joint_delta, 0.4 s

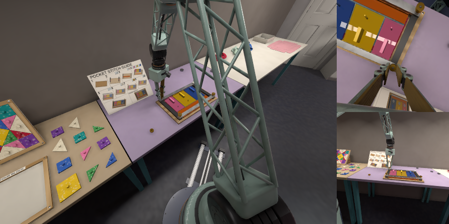R joints -6 41 103 0 36 146, 797 81 79, 0 0 -100, -65 76 0, 25. Torso joints 37. Base. Head -13 48. Camera 57 192 705, 66 -15 -74, -23 -97 0

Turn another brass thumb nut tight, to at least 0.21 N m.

R500500500501501728491 B500500500
